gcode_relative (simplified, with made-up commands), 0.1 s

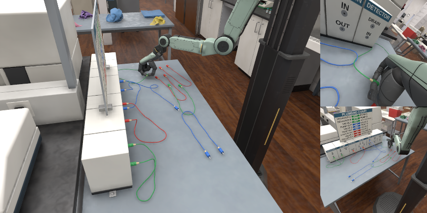R 539 -300 16, -2 9 -100, 85 -53 -7, 0, tips 22 43 128, 25 68 130, 8 52 78, -13 50 70. Base. Camera 685 953 680, -15 -80 -58, -98 18 0

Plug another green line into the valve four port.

G91 G1 X-12.6 Y0.2 Z1.4 A2.3 B1.6 C-6.6 S0.6
M100 (middle) 0.0 0.9 -0.6
